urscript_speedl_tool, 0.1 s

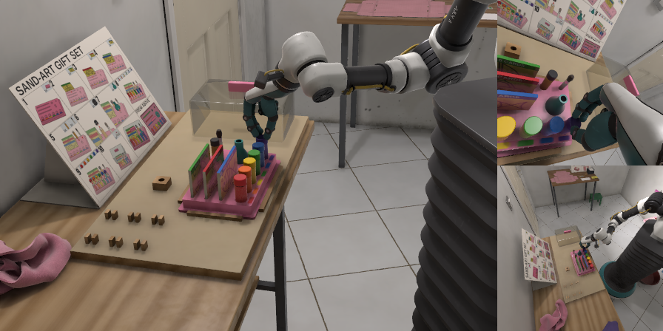R 0 594 1231, -1 100 1, -71 -2 70, 12, tips 15 33 123, 23 59 124, 6 61 124, -10 40 66, -21 39 60. Base. Camera 1541, -2 48 88, 100 5 0

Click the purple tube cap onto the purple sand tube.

speedl(in_tool([0.006, 0.007, -0.036, 0.02, 0.03, -0.01]), a=5)
rq_move(187)
set_thumb([0.000, 0.000, 0.000])
set_index([0.005, 0.014, 0.004])
set_middle([0.000, 0.000, 0.000])
set_ring([0.000, 0.000, 0.000])
set_little([0.000, 0.000, 0.000])
set_base([0.000, 0.000, 0.00])
